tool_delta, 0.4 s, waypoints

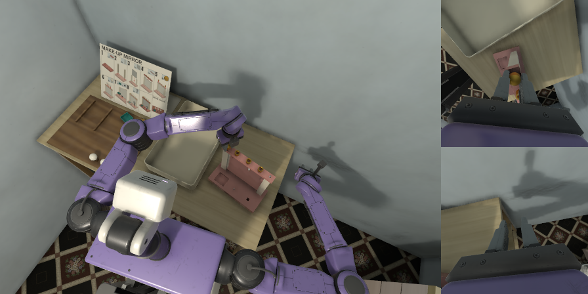R 436 1010 395, 32 71 63, 89 1 -46, 30. L 72 894 451, 0 100 0, 90 0 44, 24. Base. Camera 1935, 4 89 45, 100 -4 0

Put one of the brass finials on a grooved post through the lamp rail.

R500500500 L501500501500499611494
